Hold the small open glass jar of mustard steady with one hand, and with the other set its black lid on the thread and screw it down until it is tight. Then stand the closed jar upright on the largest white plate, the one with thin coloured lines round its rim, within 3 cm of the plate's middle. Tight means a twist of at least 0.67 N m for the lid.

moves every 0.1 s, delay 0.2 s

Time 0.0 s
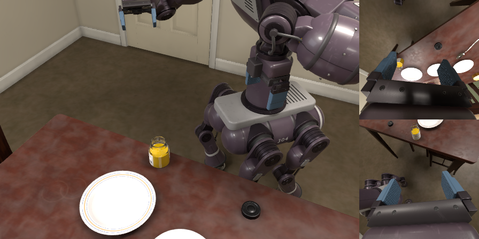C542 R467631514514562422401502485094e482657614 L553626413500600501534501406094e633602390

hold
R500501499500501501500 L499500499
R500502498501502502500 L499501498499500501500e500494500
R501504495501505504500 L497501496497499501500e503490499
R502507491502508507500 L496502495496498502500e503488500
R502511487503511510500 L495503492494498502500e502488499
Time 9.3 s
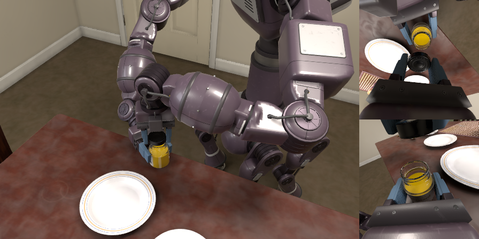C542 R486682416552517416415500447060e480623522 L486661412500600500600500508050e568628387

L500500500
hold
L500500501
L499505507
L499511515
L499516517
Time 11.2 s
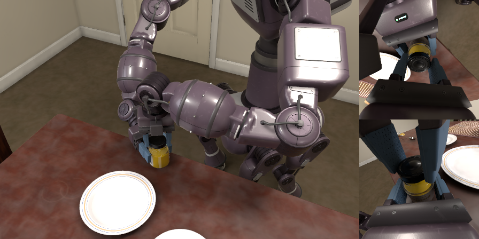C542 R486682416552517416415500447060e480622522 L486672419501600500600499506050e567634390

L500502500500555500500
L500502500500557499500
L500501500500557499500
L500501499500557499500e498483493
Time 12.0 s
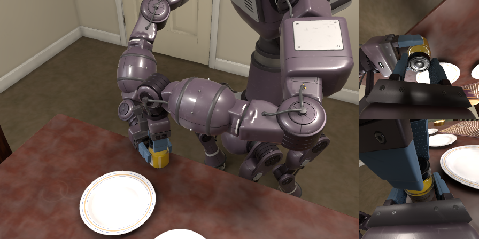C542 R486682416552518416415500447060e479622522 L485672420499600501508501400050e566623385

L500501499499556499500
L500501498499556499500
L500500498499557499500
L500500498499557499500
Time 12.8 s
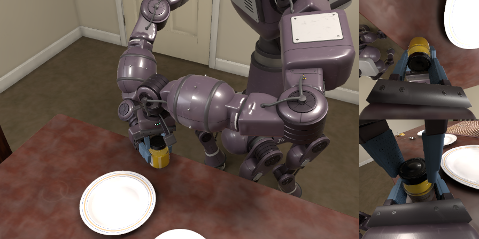C542 R486682416552518416415500447060e480622522 L486672420500600501400500500050e565615383

L500500498499556500500
L500500498499554500500
L500500498498545500500
L499500499498533500500
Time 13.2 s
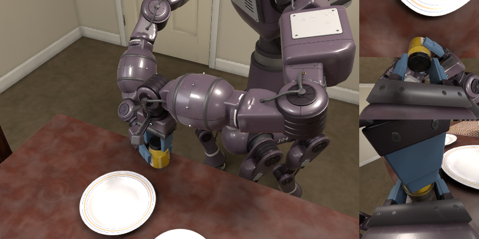C542 R487682416552517416415500447060e480623522 L486673420500600501432499573050e564611382

L499500498499522500500
L499500498499514500500
L500500498499511500500
L500500499499511500500
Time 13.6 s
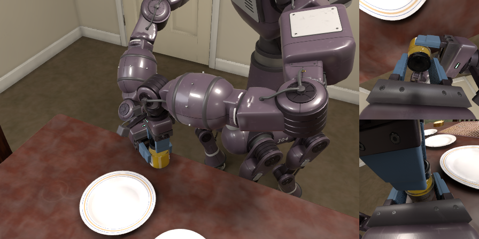C542 R486682416551517416414500448060e480623522 L486673420500600501462499592050e563610382

L500500499499509500500
L500500499498506500500
L500500499499505500500
L500500499499506500500
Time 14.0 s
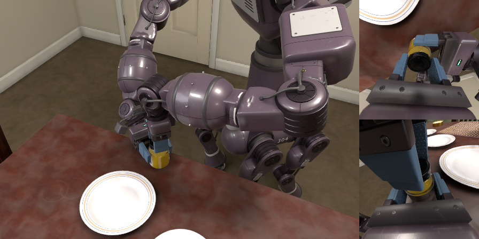C542 R486682415550517415414500449060e479623522 L486673420500600501471499596050e563609382

L500500499499506500500
L500500499499506500500
L500500499499506500500
R500500500500500500500 L500500500500499500500
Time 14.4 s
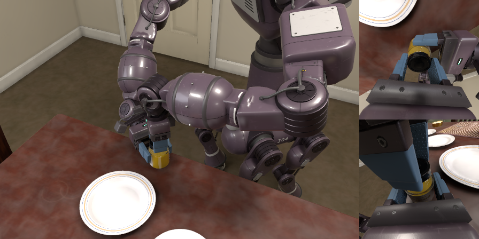C542 R486682415550517415414500449060e479623523 L486673420500600501475499597050e563609382

hold
hold
hold
hold
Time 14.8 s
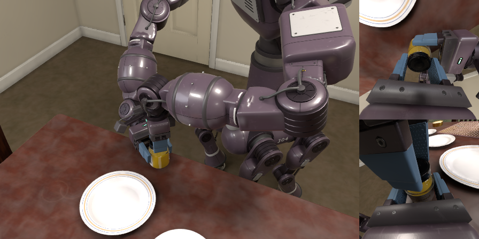C542 R486682416550517415414500449060e479623522 L486673420500600501475499597050e563609382

R500500500500501500522
hold
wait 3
R500501500500500500500
R498500502
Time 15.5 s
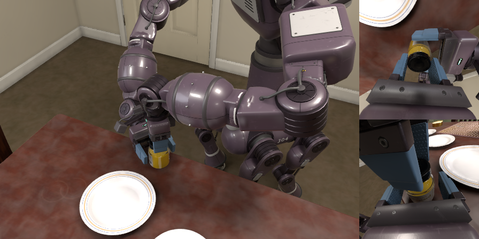C542 R486682416550517415414500449082e479622523 L486673420500600501474499597050e563609382

R494499509
R488496518 L500497500
R481492527503500502500 L499489499
R478489529506500504500 L496479493
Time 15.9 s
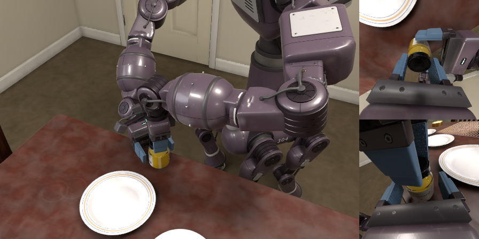C542 R484682419550517415414500449082e475621526 L486673420500600501474499597050e563609382

R479487525510500506500 L489473480
R483487520514499508500 L483476467
R483484514515499509500 L478486457
R484483512515500509500 L475494452
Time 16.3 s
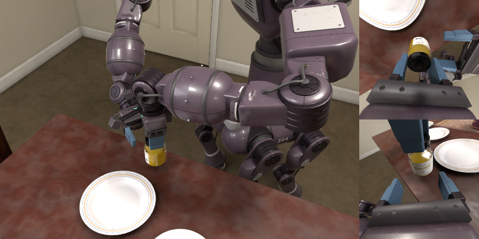C542 R476676430548533419414500449082e464605533 L481663412500600501474499597050e563604381

R484481511515500509500 L474498451
R484480510515500509500 L475500451
R485481509515500509500 L477505453
R487484508513500508500 L480511460499500501500
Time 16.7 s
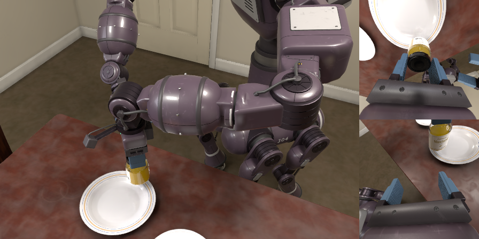C542 R469668435542555428414500449082e465584530 L470662392501600502474498597050e557605383

R490488506510500506500 L487517475
R494492504506500504500 L494517489
R498496502503499502500 L498510497499500500500
hold
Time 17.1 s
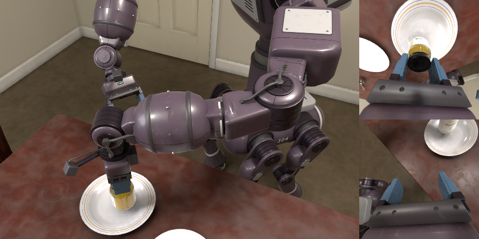C542 R465663438536569437414500450082e470571525 L464669380500600502474498597050e551609385

R500500500
hold
L500501500
L500503500
L500505500
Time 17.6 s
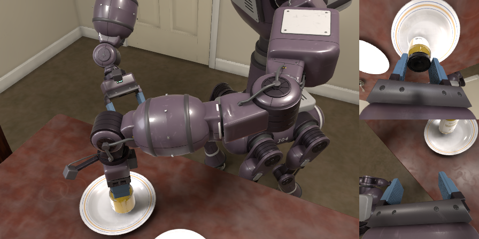C542 R464663438537570438414500449082e470570524 L464669380500600501474499597050e550609386

L500505500
L500505500
L500505501
L500505501
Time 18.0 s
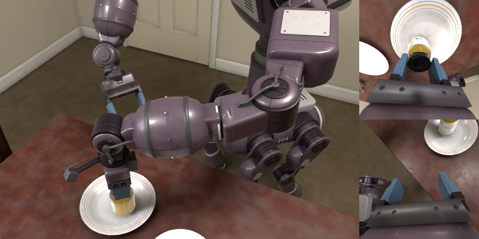C542 R464663438537569438414500449082e470570524 L464672380500600501474499597050e550610386

L500499500
hold
hold
hold
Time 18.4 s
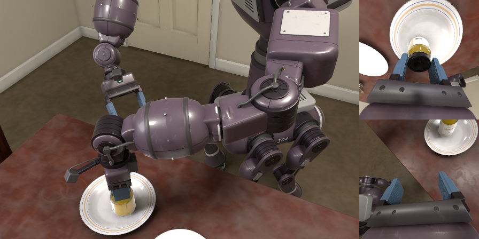C542 R465663438537569438414500449082e470570524 L464672380500600501474499597050e550611386

hold
hold
L500500500500500500521
hold
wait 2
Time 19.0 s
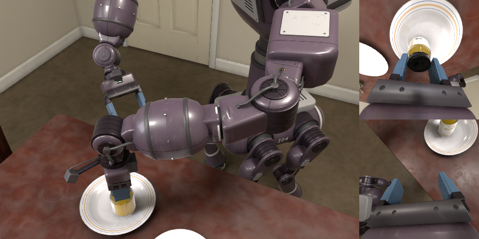C542 R464663438537569438414500449082e470570524 L464672380500600501474499597050e550611386

hold
hold
hold
L500492501
L501482501499500501500
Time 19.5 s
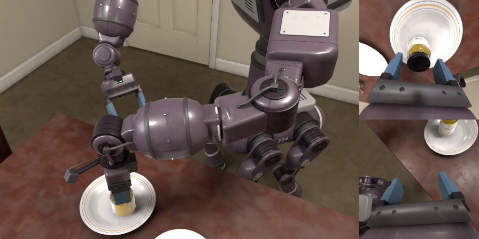C542 R465663438537569438414500449082e470570524 L464672380500600501474499597071e550611386

L501476501496500506500
L502476502492500510500
L503477503490500513500
L505478504489501514500
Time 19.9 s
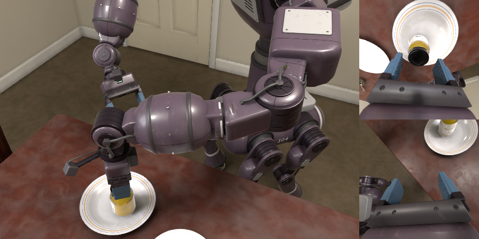C542 R465663438537569438414500449082e470570524 L464665380494600497474502597071e555606383

L507479505489501515500
L508479506489500515500
L508481507489500514500
L508483508489500513500
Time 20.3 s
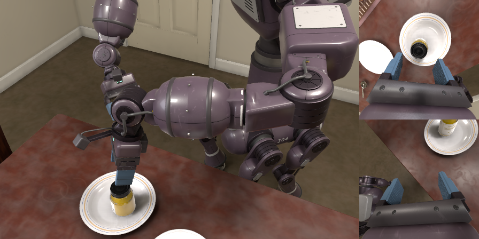C542 R465663438537569438414500449082e470570524 L467655382473594481473511596071e567600380

L507486507491501511500
L505489505494501508500
L503494502497500504500
hold
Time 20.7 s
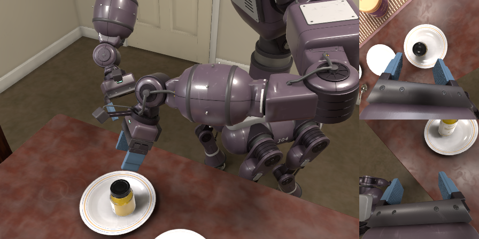C542 R465663438537569438414500449082e470570524 L470648385457584468470520593071e575596378

hold
hold
hold
hold
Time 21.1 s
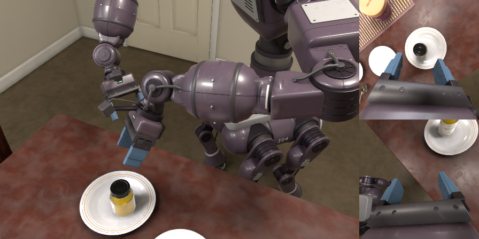C542 R465663438537569438414500449082e470570524 L470648385455583467469520593071e575596378

hold
hold
hold
hold
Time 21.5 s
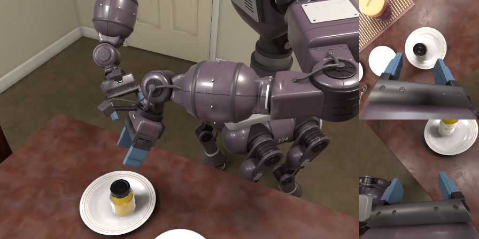C542 R465663438537569438414500449082e470570524 L470648385455583467469520593071e575596378

hold
hold
hold
hold
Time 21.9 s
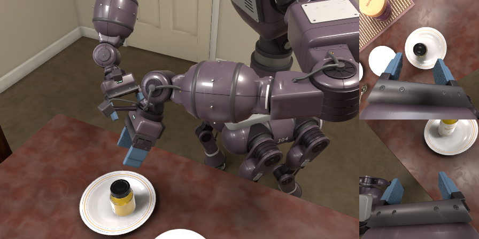C542 R465663438537569438414500449082e470570524 L470648385455583467469520593071e575596378

done
